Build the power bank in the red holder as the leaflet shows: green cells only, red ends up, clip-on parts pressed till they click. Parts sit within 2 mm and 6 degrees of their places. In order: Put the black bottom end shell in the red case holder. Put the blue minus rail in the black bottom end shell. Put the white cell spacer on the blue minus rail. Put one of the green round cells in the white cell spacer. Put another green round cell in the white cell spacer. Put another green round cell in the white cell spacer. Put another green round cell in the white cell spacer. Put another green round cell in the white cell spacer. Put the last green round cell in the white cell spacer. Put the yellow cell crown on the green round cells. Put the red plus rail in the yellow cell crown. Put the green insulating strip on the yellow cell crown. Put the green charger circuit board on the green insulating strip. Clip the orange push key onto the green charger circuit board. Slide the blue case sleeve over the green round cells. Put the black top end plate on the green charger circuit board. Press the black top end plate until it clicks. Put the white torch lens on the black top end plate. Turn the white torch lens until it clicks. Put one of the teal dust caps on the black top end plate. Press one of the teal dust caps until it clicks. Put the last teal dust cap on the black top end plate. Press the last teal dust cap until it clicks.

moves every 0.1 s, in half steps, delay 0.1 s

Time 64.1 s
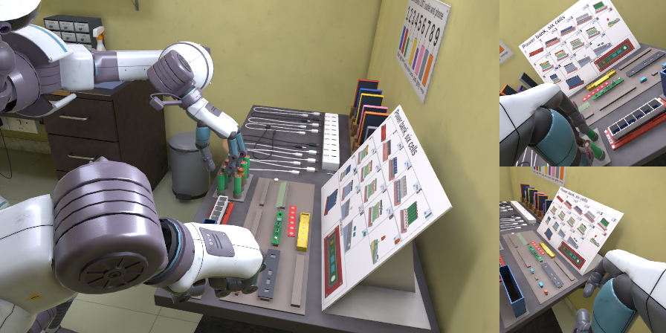C530 R489606343489595528594500535011t524536633i526580635m509554592e367590294 L484626460504600500402503519025t522465654i530420655m506420655e454594579

L500528500
L500516500
L500506500
hold
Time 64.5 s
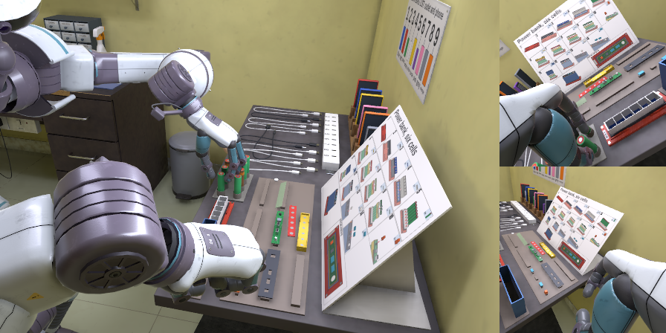C530 R489606343489595528594500535011t524536633i526580635m509554592e367590294 L484632460503600500402503519025t522465654i530420655m506420655e454597580

Lt500498500i500502500m500502500
Lt500494500i500506500m500505500
Lm500505500
Lt500494500i500506500m500505500
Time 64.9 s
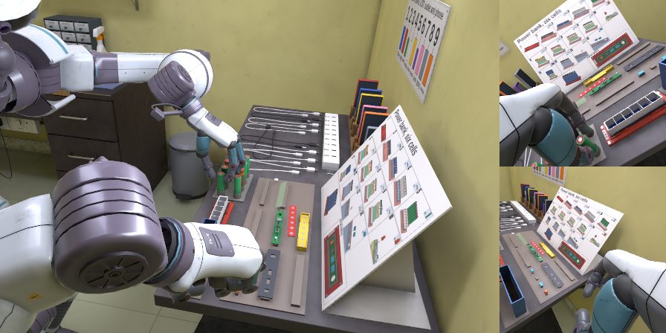C530 R489606343489595528594500535011t524536633i526580635m509554592e367590294 L484632460504600500402503519020t522462654i530422655m506422655e454597580

Lt500495500i500506500m500505500
Lt500495500i500506500m500505500
Lt500498499i500502499m500501499
Lt500493498i500504498m500501499
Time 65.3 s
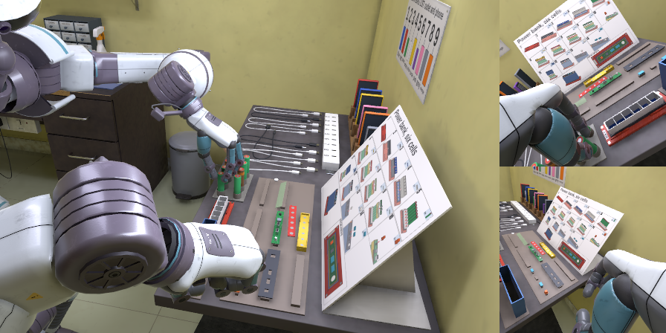C530 R489606343489595528594500535011t524536633i526580635m509554592e367590294 L484632460504600500402503519010t522458654i530428656m506428655e454597580

Lt501489496i500506497m500502498
Lt501487496i500508497m500504498
hold
hold
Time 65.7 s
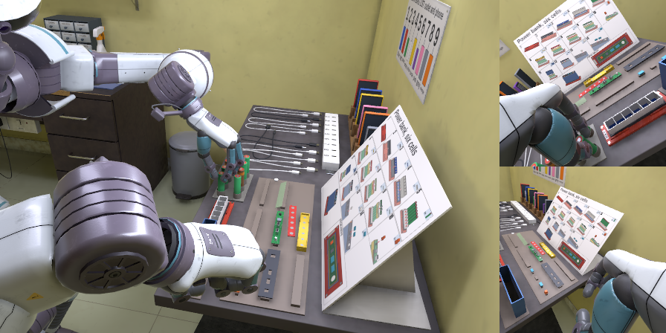C530 R489606343489595528594500535011t524536633i526580635m509554592e367590294 L484632460504600500402503519007t522456653i530429654m505427654e454597580

L500478500m501505498
L500456497500502500500e507474495
L502446479500508500500e515468483
L504452461501514502500e523474470
